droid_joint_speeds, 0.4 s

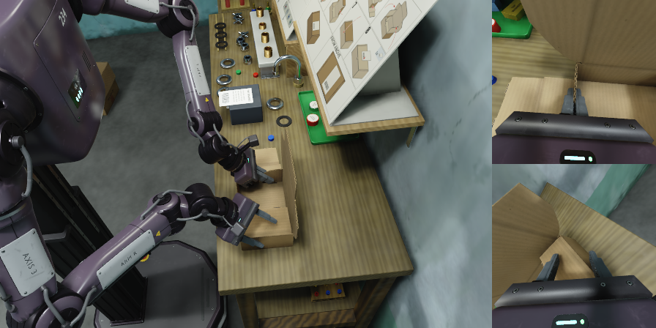R joints -4 26 -53 101 37 -49 74, 437 -102 78, 66 -2 -75, -58 -66 -49, 58. L joints 51 31 -117 87 12 -55 102, 470 103 25, 68 -1 -74, -2 -100 -1, 2. Torso joints 897. Base. Camera 416 -567 916, -1 64 -77, 99 -8 -8

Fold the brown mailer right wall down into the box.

[0.21, 0.07, -0.14, -0.08, -0.26, -0.21, -0.31, 0.56, 0.00, 0.00, 0.00, 0.00, 0.00, 0.00, 0.00, 1.00, 0.001, 0.000, 0.000, 0.000]
